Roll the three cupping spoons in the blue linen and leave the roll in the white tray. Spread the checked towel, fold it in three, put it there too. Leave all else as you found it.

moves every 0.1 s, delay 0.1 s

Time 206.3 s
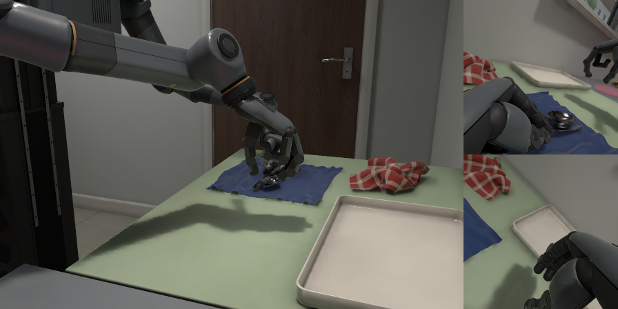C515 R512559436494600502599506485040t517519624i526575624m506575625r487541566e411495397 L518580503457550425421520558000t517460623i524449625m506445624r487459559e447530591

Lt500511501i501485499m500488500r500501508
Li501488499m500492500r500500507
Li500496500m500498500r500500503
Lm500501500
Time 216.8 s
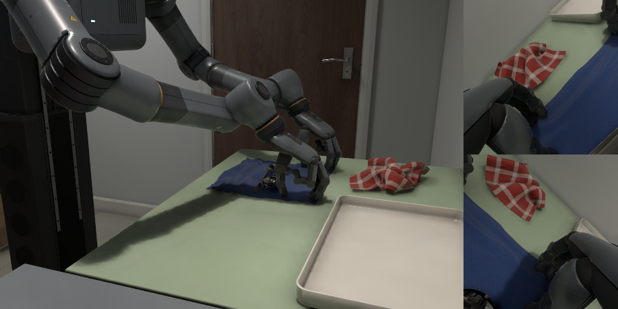C515 R531581467500600500598500479045t516516624i526577625m506578625r487541566e440515413 L550581519500600500415500553044t516484624i526423624m506423624r487460567e468521597

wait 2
Ri500501500
Lm500498501
Rt500503500i500496500m500497500 Lt501497500i500502500m500502500
Rt500505500i499494500m500495500 Lt500495500i500505500m500505500
hold
Rt500504500i499494500m500495500 Li500504500m500505500
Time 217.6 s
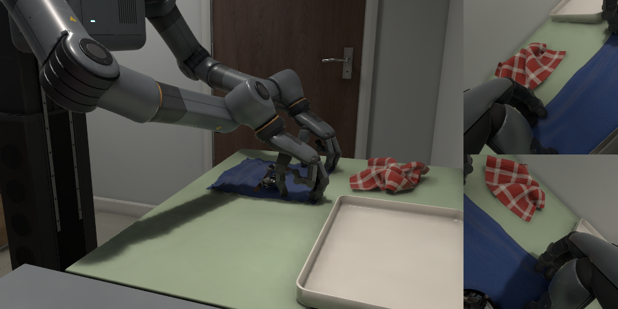C515 R531581467500600500598500479040t517518624i526575625m506575625r487541566e440515413 L550581519500600500415500553041t516484624i526426624m506426624r487460567e468521597

R500506499t500504500i499494500m500495500 L500506500t500495500i500504500m500504500
Rt500504500i499494500m500495500 L500505500i500504500m500504500
Rt500504500i499493500m500495500 Lt501495500i500504500m500504500
R500506499500500502500t500505500i499493500m500495500 Lt501494500i500504500m500504500
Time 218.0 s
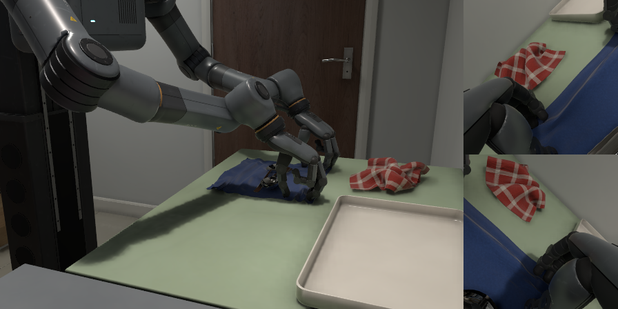C515 R531581467500600500598500479031t516521624i526569625m506569625r487541566e440515413 L550581519499600500415500553034t516482624i526430624m506431624r487460567e468521597

Rt500505500i499493500m500495500 L501506500i500504500m500504500
Rt500505500i499493500m500495500 Lt501494500i500504500m500504500
Rt500505500i499493500m500495500 Lt501493499i500504500m500504500
Rt500505500i499493500m500495500 Li500504500m500504500
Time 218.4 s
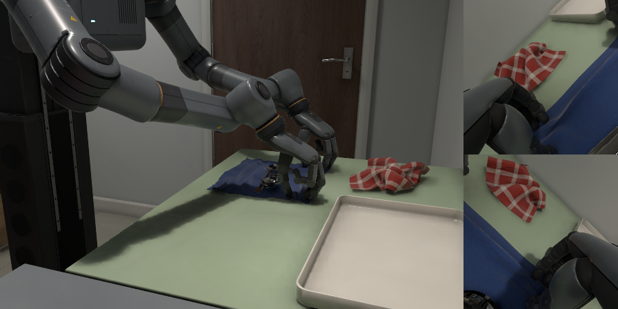C515 R531581468500600501598500479019t517526624i525561625m506563625r487541566e440515413 L550581519499600500415499553028t516480624i525434625m506436624r487460567e468521597

Rt500506500i499493499m500495500 L501505501t501493500i500505500m500504500
Rt500506500i499493499m500495500 L500505501t500495500m500504500
Rt500506500i499493500m500495500 Lt500496500i500505500m500505500
Rt500506500m500495500 L500506501t500495500i500505500m500505500
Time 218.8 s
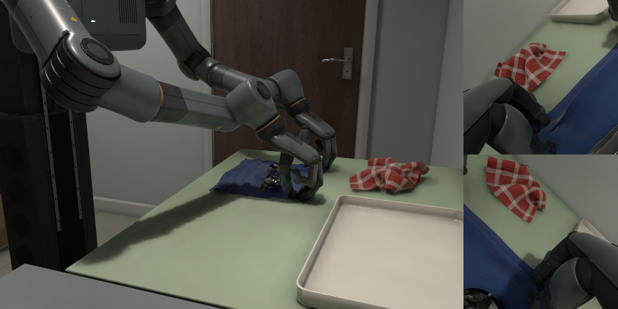C515 R531581468499600501598501479007t517532624i524553625m506557625r487541566e440515413 L550581519500600499415500553017t517474624i525439625m506441624r487460567e468521597

Rt500507500i500495499m500495500 Lt500495500i500505500m500505500
R501505498t500507499m500495500 Lt500494500i500505500m500505500
Rt500503499m500494500 Lt500493500i499505500m500505500
Rt501511497i500496499m500496498 Lt500493500i499506500m500505500
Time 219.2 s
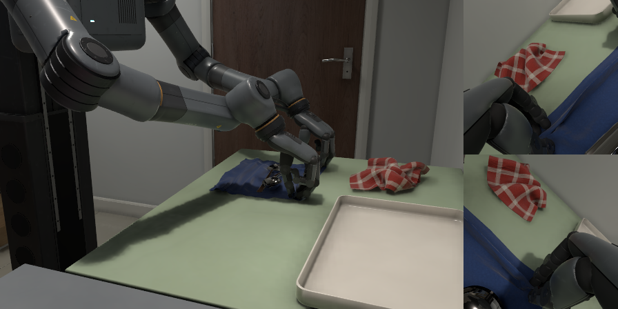C515 R530581468498600501598502479000t516535625i524551625m506551625r487541566e440515413 L549581519499600500415500553009t516471624i524444625m506446625r487460567e468521597

R501506498t503525490i499488495m500491494r500500498 Lt500492500i499506500m500505500
R501506498t505538482i499482492m500486490r500500497 Lt501491499i499506499m500505500
Rt506541479i498479490m500484489 Lt501490499
Rr500500497 Lt501489498
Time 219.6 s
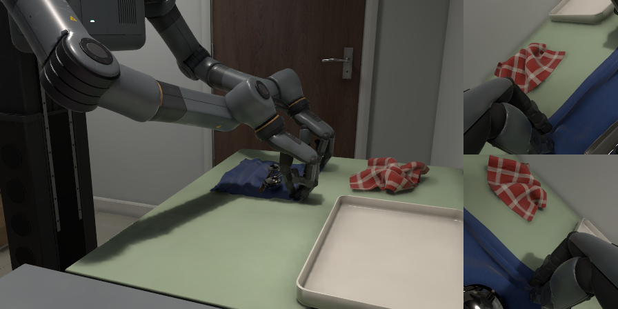C515 R530581468499600501598502479000t516537624i524550625m506549624r487541565e440515413 L549581519499600500415500553001t516468625i524450625m506451625r487460567e468521597

Rr500500497 L501506501t501487496i500505498m500504497
Rt507540479 L501506501t503472490i499513495m500511493r500500498
Rm500483489r500500497 Lt505460481i498520491m500518489r500500497
Lt506457478i498522489m500519487
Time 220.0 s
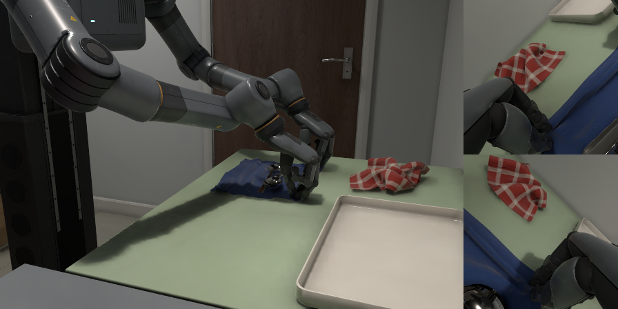C515 R530581468498600501598502479000t516538624i524550625m506550624r487541561e440515413 L549581519499600500415500553000t516467625i524451625m506452625r487460566e468521597

Ri498478489r500501497 Lm500519488r500500497
Lr500500497
Rr500501498
Rr500501498 Lr500500497
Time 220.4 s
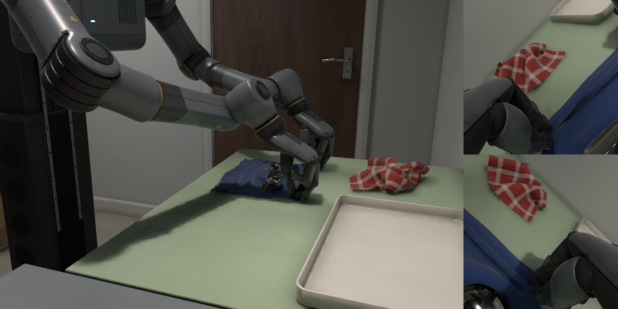C515 R530581468498600501598502479000t516538624i524550625m506550624r487542558e440515413 L549581519500600499415500553000t516466625i524451624m506452625r487460562e468521597

Lt506457478
Rr500501499 Lr500500497
hold
R501504497499500499500 L501504501r500499498
R499495498498500497500 L499495501500502498500
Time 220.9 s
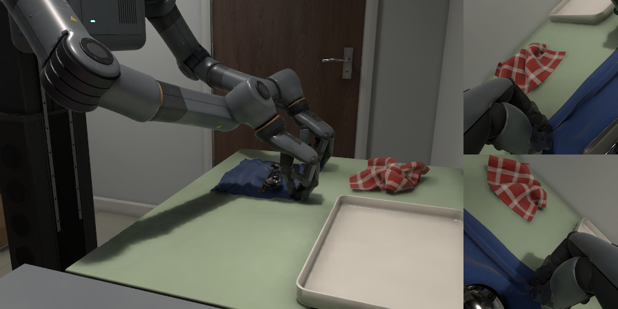C515 R530581468499600500598501479000t516538624i524551625m506550624r486543556e440515413 L549581519500600499415500553000t516466625i524451624m506452625r487460558e468521597

R496484498498500495500 L498485502499504496500
R495476499498500494500 L497477503498504494500r500499499
R493477500497500494500 L496477503498504494500
R496486499 L497486502r500499499
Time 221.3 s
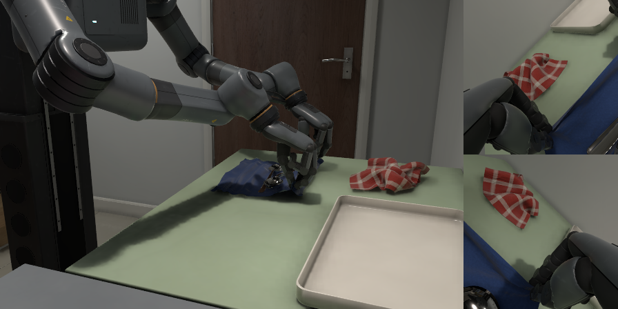C515 R528573467507600497598492480000t516538624i524550625m506550624r486543556e437514410 L548573520507600497419507558000t516466625i524451624m506453625r487458557e466518602

Lr500499499
hold
hold
hold
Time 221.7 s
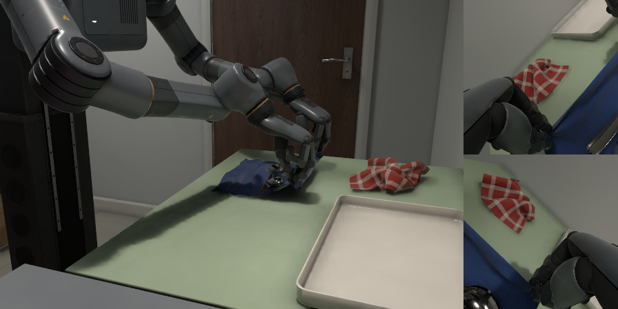C515 R529572467508600496598492480000t516538624i524550625m506550624r486543556e437514410 L548572520507600497419508559000t516466625i524451624m506453625r486457556e465518602

R499499499
hold
hold
R499500499499500499500 L500500502500500499500
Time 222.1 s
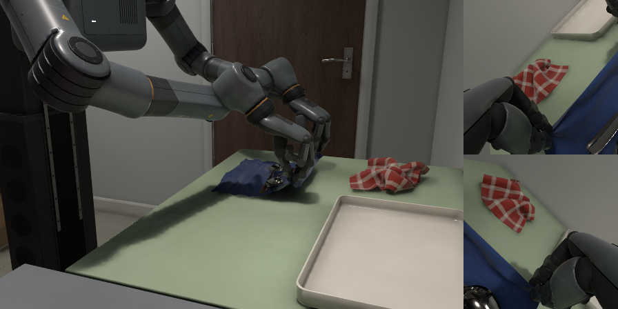C515 R528571468508600496598492480000t516538624i524550625m506550624r486543556e437514410 L548572520507600497419508559000t516466625i524451624m506453625r486457556e465518602

R492497502498499497500 L495496504499501497500
R482494506497498495500e491501494 L488493507498502494500
R473493510496498492500e487503493 L479493511497502491500
R467496513496499491500e483508496 L472496514496502489500
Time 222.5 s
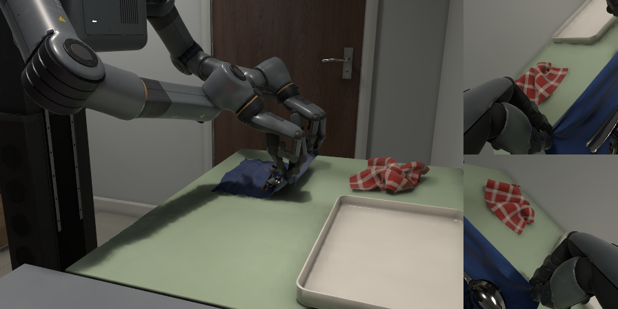C515 R524569470514599493597485482000t516538624i524550625m506550624r486543556e435515409 L545570521513599494421514560000t516466625i524451625m506453625r486457556e461517605

R466503513496499491500e482511500 L469502515496501490500
R467511513496499491500e482512503 L470510515497500491500
R470518511496500492500e484513506 L473517514497500492500
R473522510497500494500e486512507 L476521512498500494500
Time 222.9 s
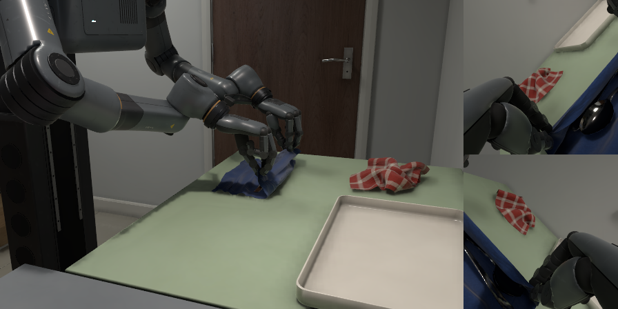C515 R510571476528595488594471485000t516538624i524550625m506550624r486543556e427519408 L532572527527595488425529560000t516466625i524451625m506453625r486457556e441518609

R479522508498500496500e490510507 L481520510499499496500
R485518506498500498500 L486517508500499497500
R491511502499500499500 L493511505500500499500
hold
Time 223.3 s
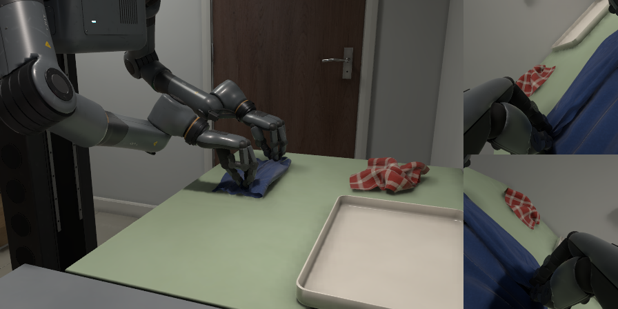C515 R502579479533593485592465485000t516538624i524550625m506550624r486543556e422524412 L524579531532594486427534559000t516466625i524451625m506453625r486457556e424520605

hold
hold
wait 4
R500500500500500500500 L500500500500500500500
hold
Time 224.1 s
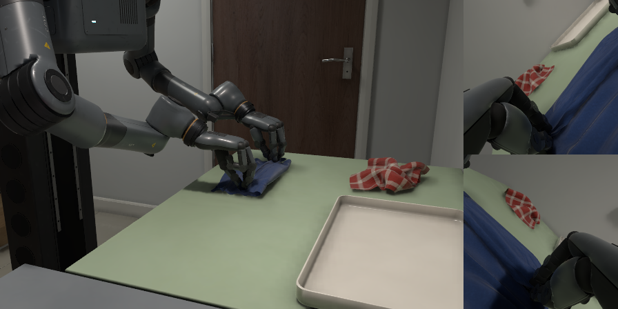C515 R502579479533593486592465485000t516538624i524550625m506550624r486543556e422524412 L524579531532594486427534559000t516466625i524451625m506453625r486457556e424520605

hold
hold
hold
R500500500 L500500500
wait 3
